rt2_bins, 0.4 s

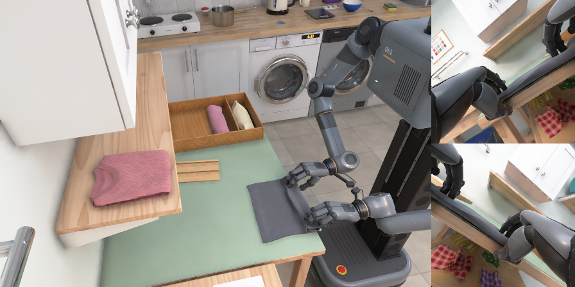R 422 25 827, 71 3 -70, 70 -1 71, 39, tips 17 20 124, 26 75 125, 6 76 125, -13 40 66. L 421 191 829, 71 -3 -70, -70 -1 -71, 36, tips 17 -22 124, 26 -73 125, 6 -75 125, -13 -40 66. Base. Camera 823 735 1699, -12 -76 -64, -98 19 -5

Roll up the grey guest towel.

0 124 128 127 127 98 128 179 128 131 128 128 126 128 128 126 127 128 128 128 124 128 127 128 98 127 185 128 125 128 128 130 128 128 131 128 128 128 128 128 128 128
